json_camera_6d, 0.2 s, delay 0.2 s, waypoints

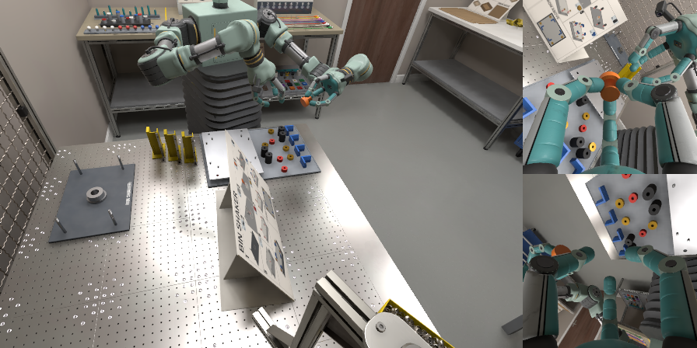R 43 -260 988, 41 55 73, -72 -29 62, 44, tips 0 -30 147, 26 15 147, -26 15 147. L 169 -263 1014, -81 54 -22, -28 -69 -67, 18, tips 0 17 146, 15 -8 145, -14 -8 145. Base. Camera 767, 6 -72 -69
{"right": {"position": [0.043, -0.260, 0.988], "rotation": [-0.558, 0.781, -0.280, -0.724, -0.294, 0.624], "gripper": 0.044, "thumb": [0.000, -0.030, 0.147], "index": [0.026, 0.015, 0.147], "middle": [-0.026, 0.015, 0.147]}, "left": {"position": [0.169, -0.263, 1.014], "rotation": [0.512, 0.486, -0.708, -0.278, -0.687, -0.672], "gripper": 0.018, "thumb": [0.000, 0.017, 0.146], "index": [0.015, -0.008, 0.145], "middle": [-0.014, -0.008, 0.145]}, "base": [0.000, 0.000, 0.000]}

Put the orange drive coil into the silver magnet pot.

{"right": {"position": [0.078, -0.307, 0.963], "rotation": [-0.302, 0.939, -0.162, -0.715, -0.111, 0.690], "gripper": 0.044, "thumb": [0.000, -0.030, 0.147], "index": [0.026, 0.015, 0.147], "middle": [-0.026, 0.015, 0.147]}, "left": {"position": [0.196, -0.347, 0.993], "rotation": [0.561, 0.358, -0.746, -0.058, -0.882, -0.467], "gripper": 0.004, "thumb": [0.000, 0.003, 0.138], "index": [-0.003, 0.003, 0.133], "middle": [0.003, 0.002, 0.134]}, "base": [0.000, -0.001, 0.001]}
